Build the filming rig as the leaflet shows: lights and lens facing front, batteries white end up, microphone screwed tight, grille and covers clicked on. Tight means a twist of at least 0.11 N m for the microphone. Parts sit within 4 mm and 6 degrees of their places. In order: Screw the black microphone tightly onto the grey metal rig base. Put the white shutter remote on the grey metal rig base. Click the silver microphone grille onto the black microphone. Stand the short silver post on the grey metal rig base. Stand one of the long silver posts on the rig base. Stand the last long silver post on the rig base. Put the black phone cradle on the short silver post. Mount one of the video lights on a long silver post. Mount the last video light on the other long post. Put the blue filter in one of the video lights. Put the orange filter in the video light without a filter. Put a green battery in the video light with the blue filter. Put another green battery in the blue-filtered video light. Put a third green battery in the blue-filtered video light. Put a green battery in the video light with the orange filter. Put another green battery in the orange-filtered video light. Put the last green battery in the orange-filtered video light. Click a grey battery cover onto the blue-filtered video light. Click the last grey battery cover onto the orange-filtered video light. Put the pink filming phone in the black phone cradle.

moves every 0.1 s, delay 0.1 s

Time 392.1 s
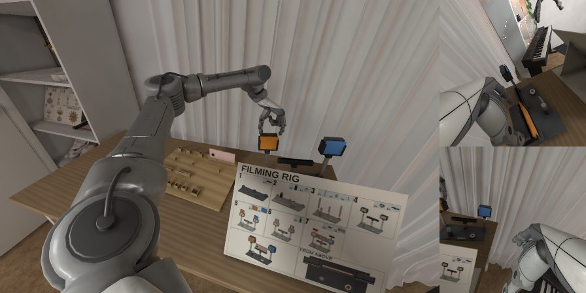C533 R635569306474595514556504583104t509490633i525612635m507613635r489613631e644559199 L558588414499599488401500511041t512490634i516413636m507453580r489457572e462537374 E546533

hold
Lt500497500i501507499m500500499r500500499
Lt500497500i501509499m500500498r500500498
Lt500496499i501509499m500500497r500500497
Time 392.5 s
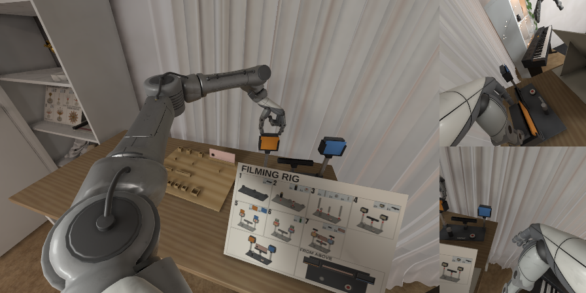C533 R635569306474595514556504583104t509490633i525612635m507613635r489613631e644559199 L558588414499599488401500511036t512487634i517416635m507453580r489457571e462537373 E546533

Lt500495499i500507499m500500497
Lt500494499i500507499m500500497r500499498
Lt500494500r500499498
L500499498t499498500i500499500m500500501r500499500
L500498498t499505500i500489501m500500503r500501503
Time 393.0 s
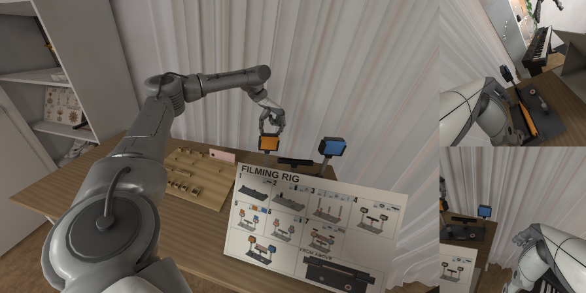C533 R635569306474595514556504583104t509490633i525612635m507613635r489613631e644559199 L558587414499599488401500511035t512487634i517419635m507453576r489456567e462537374 E546533

L500496498t498510500i499483500m500500504r500501504
L500494498i500484500
L500488498i500493500
L499484497
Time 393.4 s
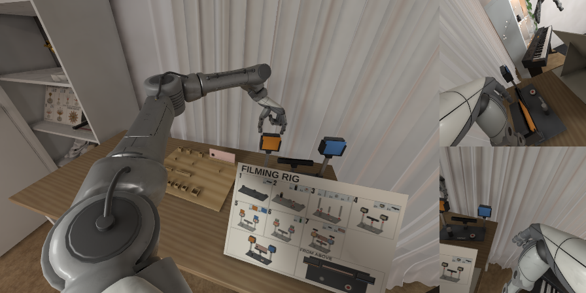C533 R634569306474595514556504583104t509490633i525612635m507613635r489613631e644559199 L558586414499599488401500511053t511496634i516401636m507453580r489457571e462536373 E546533

L499482497i500501500
L499485498e510495499
L500491498
L500496498
